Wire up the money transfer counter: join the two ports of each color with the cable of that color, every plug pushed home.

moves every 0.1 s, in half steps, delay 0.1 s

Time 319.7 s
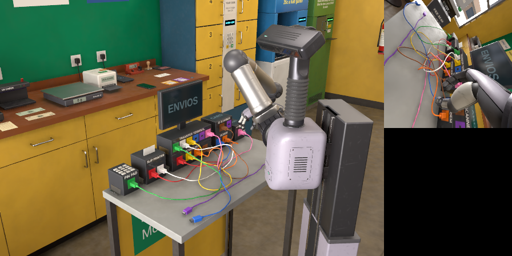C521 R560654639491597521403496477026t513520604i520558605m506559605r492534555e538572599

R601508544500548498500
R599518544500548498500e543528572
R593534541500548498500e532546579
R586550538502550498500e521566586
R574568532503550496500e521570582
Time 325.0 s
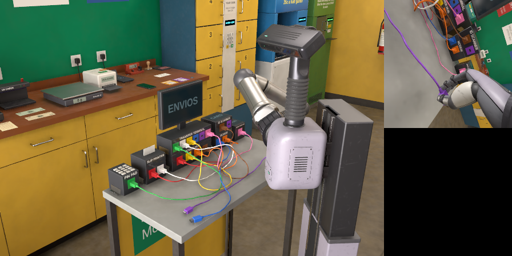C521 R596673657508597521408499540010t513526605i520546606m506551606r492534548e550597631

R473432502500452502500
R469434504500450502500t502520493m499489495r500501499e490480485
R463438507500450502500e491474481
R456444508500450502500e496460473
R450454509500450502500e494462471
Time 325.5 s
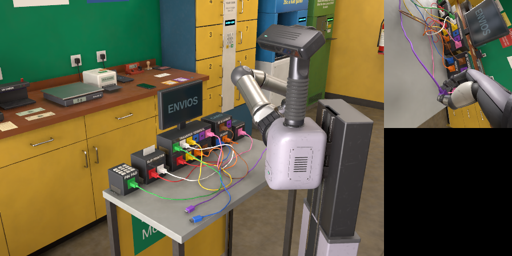C521 R590661658500597522400498508010t513526605i520546605m506551606r492535547e548594629

R442464510500452502500e494460469
R438474512500452502500e496462469
R434482513500452500500e495470475
R432490513500450500500
R431498515500450502500
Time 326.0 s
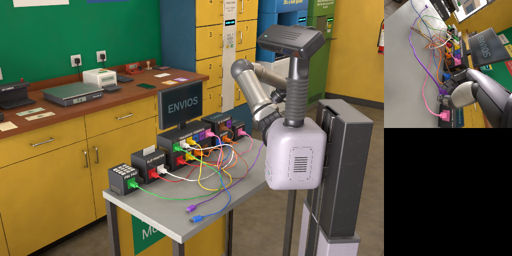C521 R577654661491598520404497473010t513526605i520546605m506551606r492536547e547586622

R431504519500450502500
R435510521500452502500
R436514526502452502500
R440522526502452502500
R443526531500450502500
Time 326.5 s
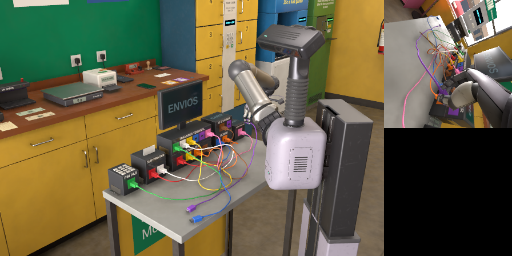C521 R561657666483597515422496437010t513526605i520546605m506551606r492536547e544587622

R449532535500456502500
R452538538500464500500
R461532531502476500500
R475520517
hold
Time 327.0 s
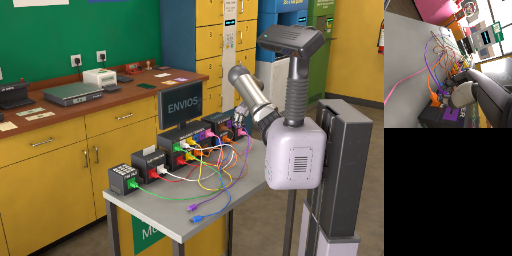C521 R553663673480597510440496420010t513526605i520546605m506551606r492536547e545593627

R498500500
hold
hold
hold
hold
R501498496
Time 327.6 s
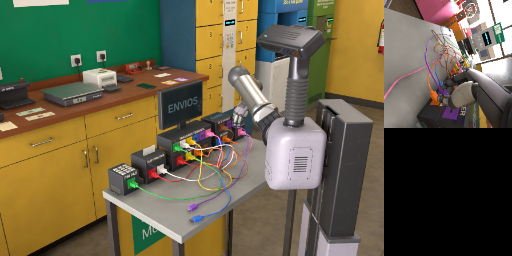C521 R552664673479597511440496420010t513526605i520546605m506551606r492536547e545593627

hold
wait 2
R491498505496502497500
R483498510495504493500
R478498513495504493500
R482498514
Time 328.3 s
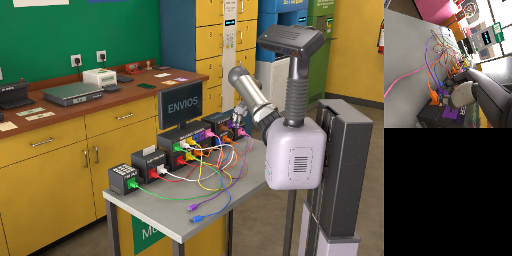C521 R551664674481598510439496421010t513526605i520546605m506551606r492536547e545594627

R484498512
R488498511500498500500
R488498511500492500500
R488498513500488500500
hold
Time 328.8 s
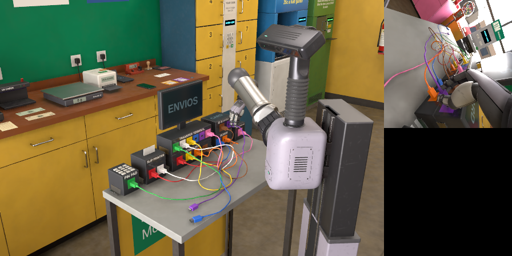C521 R548664676483598508440496420010t513526605i520546606m506551606r492536547e545596629

R491500509502494502500
hold
hold
hold
R486504510505494505500
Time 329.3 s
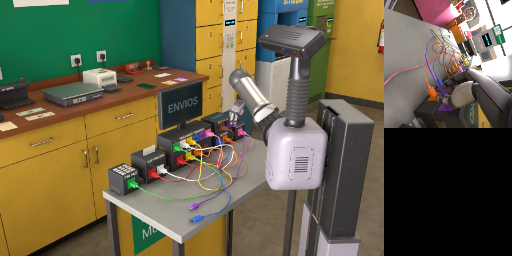C521 R548663677482598507443495418010t514526605i521547606m507551606r492536547e546597630

R481506518507486507500
R479506523507478507500
R476504525505476505500
R477502523506482503500
hold
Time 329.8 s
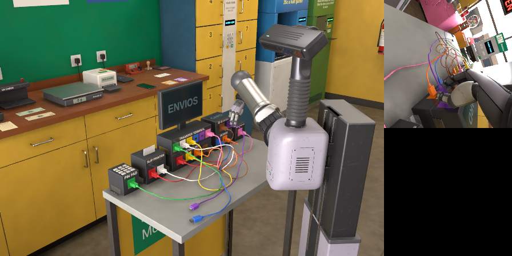C521 R547664679479597507453496412010t517529604i522550607m507553606r492536547e547599631

R487502506504508501500
R494502497502524502500
R499504490502536502500
R502504482502538502500e495466479
R502502484502528500500e496474483
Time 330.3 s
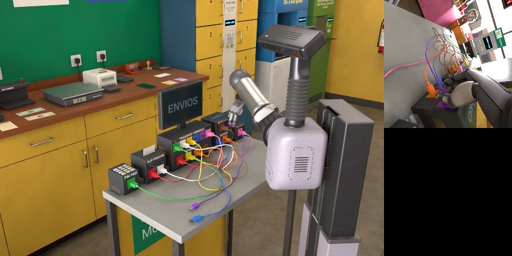C521 R547664678479597511442496419010t515528604i521549606m506552606r492536547e546596629

Rt501518493i497490496m498488495r499501500
R501500492500506500500t503520493i498492497m499490496
hold
hold
hold
R501500496t502511497i499496499m499495498
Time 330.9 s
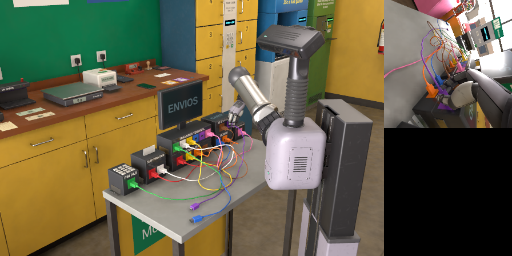C521 R547664678480597513436497423011t513526605i521547606m506551606r491536547e545594628

Rt499500500i499500500m499500500
R501500496t500498500i500501500m500501500
Rt500498500i500503500m500503500
R501496496t501497500i500504500m501504500
R503492494t501494500i500511500m500507500r500499502
R505480491t500495500r501498505
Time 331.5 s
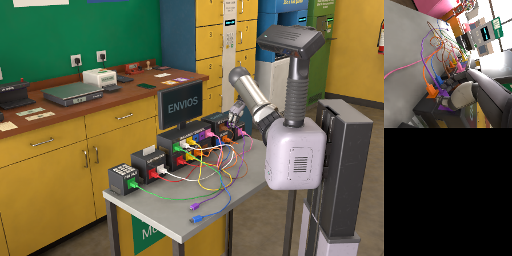C521 R547664677480597512436496423020t513521605i520552606m506556606r491536547e545594628

R514470484500502500500t500499499m500503499r501498505
R533456466498510500500r500498505
R553444449496520499500i499500500r500499504
R561428440494532499500r500500503
R556414443494540499500t499500500r500500502e506442454
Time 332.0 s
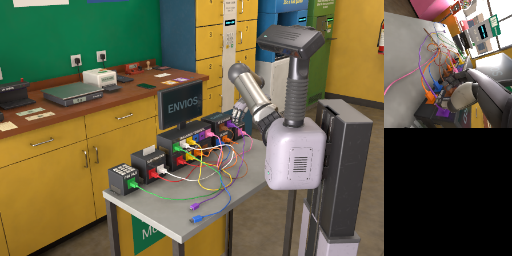C521 R553656671481597512431495428026t513520604i520559606m506559605r492533554e545590624

R545404454492544499500e515436450
R533404464492542499500e516444454
R521430479494530499500
hold
hold
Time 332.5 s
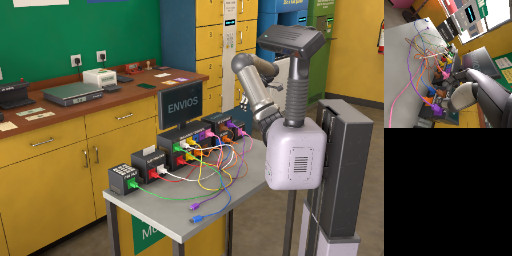C521 R562638663485598513413493450026t512520604i520558606m506559605r491534555e546578614

R500498498
hold
hold
B496501500
B486502500
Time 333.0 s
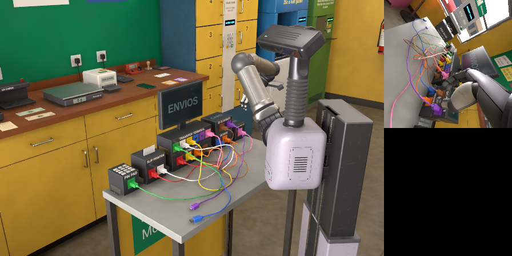C521 R562638663485598513413493451026t512520604i520558606m506559605r491534555e546578614

B470503500
B456504500
B447505501
B443505501
B445505501
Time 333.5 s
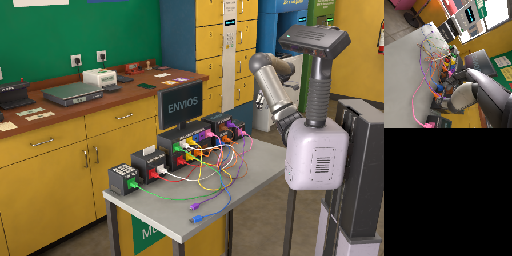C521 R582638662485598513413493451026t512520604i520558606m506559605r491534555e563578613

B452505500
B464504500
B478502500
hold
hold
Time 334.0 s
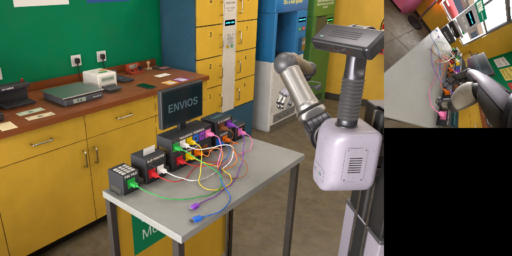C521 R603638661484598513413493450026t512520604i520558606m506559605r491534555e586578612

hold
hold
hold
hold
hold
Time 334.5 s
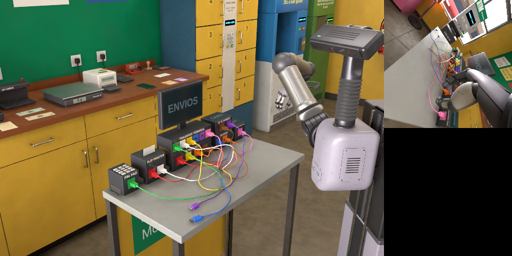C521 R601638661485598513413493450026t512520604i520558606m506559605r491534555e586578612

hold
hold
R494500497502498502500
R482502498503496508500
R466504499506494515500
R447506501507492523500e498500500
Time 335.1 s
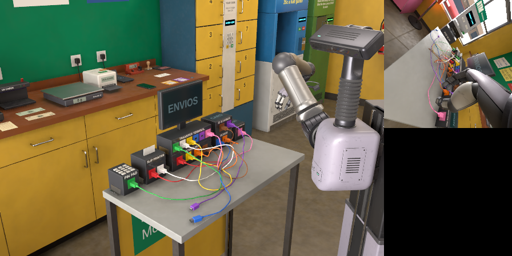C521 R600638661483598513414492450026t512520604i520558606m506559605r491534555e586578612

R429506500510488532500e494500497
R413506498513486538500e494500497
R396504494516484547500e495498493
R383498488517484553500e493498493
R369492482518484561500e493498491
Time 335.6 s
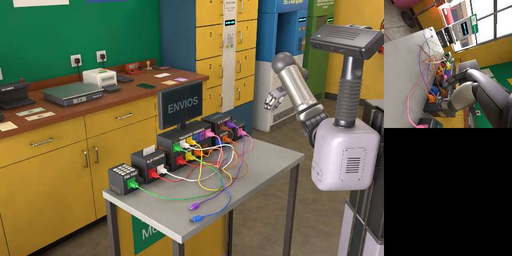C521 R584640661460590518422477441026t512520604i520558606m506559605r491534555e585577611

R358484477521486567500e491496489
R351476468521488571500e491496489
R348466457520494575500e490494486
R350456447517498579500e490492485
R353446438515504581500e489492480
